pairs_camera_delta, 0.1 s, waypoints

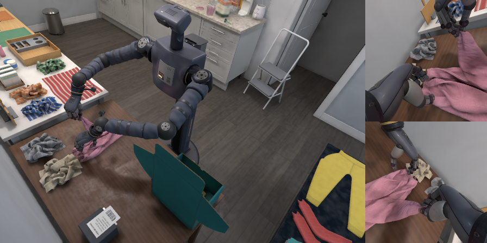R -598 -21 1255, -4 72 70, -35 64 -68, 0, tips 16 39 124, 21 54 126, 2 50 124, -12 47 122, -28 49 110. L -513 127 1182, -12 65 75, 99 1 14, 44, tips 15 -17 124, 21 -77 125, 4 -76 125, -13 -77 122, -28 -79 109. Base. Camera 1057, 11 -70 -71

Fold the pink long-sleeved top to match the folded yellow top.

R: position x=+0 y=+0 z=+0 thumb thumb_x=+5 thumb_y=+41 thumb_z=-24 index index_x=-2 index_y=-26 index_z=-14 middle middle_x=+2 middle_y=-10 middle_z=-6 ring ring_x=+0 ring_y=+0 ring_z=+0 little little_x=+0 little_y=+0 little_z=+0 | L: position x=+8 y=-5 z=-7 rotation rx=+0.2 ry=-0.9 rz=-1.0 grip=+1 thumb thumb_x=+0 thumb_y=+0 thumb_z=+0 index index_x=+0 index_y=+0 index_z=+0 middle middle_x=+0 middle_y=+0 middle_z=+0 ring ring_x=+0 ring_y=+0 ring_z=+0 little little_x=-1 little_y=+0 little_z=+0 | base forward=+0 left=+0 turn_left=+0.0
